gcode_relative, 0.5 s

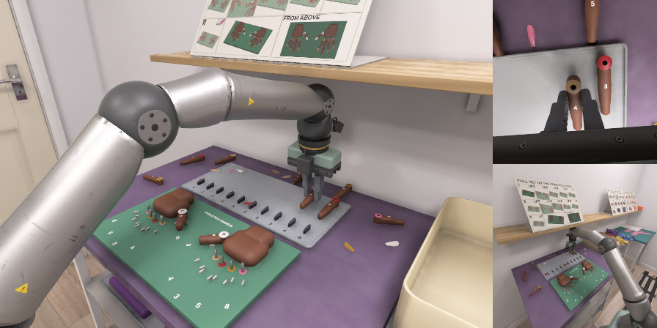R 698 -102 42, 9 0 -100, -2 -100 0, 16. Base. Camera 125 -398 414, 68 60 -42, 65 -76 -2

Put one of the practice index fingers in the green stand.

G91 G1 X-62.9 Y11.6 Z43.8 A0.8 B-14.5 C-3.1 S0.3
